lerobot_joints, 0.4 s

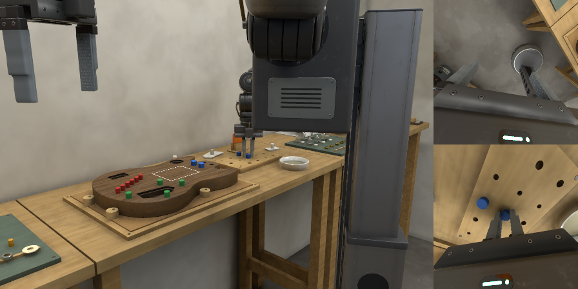R joints 92 93 -129 107 -54 -10 -2, 257 -596 37, 0 0 -100, -97 -23 0, 18. L joints 3 132 6 131 -65 36 140, 322 460 403, 0 0 -100, 0 -100 0, 110. Torso joints 834. Base. Camera 33 863 443, 23 -94 -24, -97 -23 -1
{"right_j1.pos": 92.3, "right_j2.pos": 93.3, "right_j3.pos": -129.1, "right_j4.pos": 107.3, "right_j5.pos": -54.4, "right_j6.pos": -10.4, "right_j7.pos": -2.4, "right_grip.pos": 17, "left_j1.pos": 2.8, "left_j2.pos": 132.1, "left_j3.pos": 5.5, "left_j4.pos": 130.7, "left_j5.pos": -64.7, "left_j6.pos": 35.9, "left_j7.pos": 140.1, "left_grip.pos": 100, "t1.pos": 833.9, "forward.pos": 0.0, "left.pos": 0.0, "turn_left.pos": 0.0}

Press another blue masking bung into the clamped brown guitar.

{"right_j1.pos": 95.7, "right_j2.pos": 97.2, "right_j3.pos": -120.2, "right_j4.pos": 112.5, "right_j5.pos": -67.3, "right_j6.pos": -9.8, "right_j7.pos": 0.3, "right_grip.pos": 8, "left_j1.pos": 2.8, "left_j2.pos": 132.1, "left_j3.pos": 5.5, "left_j4.pos": 130.7, "left_j5.pos": -64.7, "left_j6.pos": 35.9, "left_j7.pos": 140.0, "left_grip.pos": 100, "t1.pos": 833.9, "forward.pos": 0.0, "left.pos": 0.0, "turn_left.pos": 0.0}
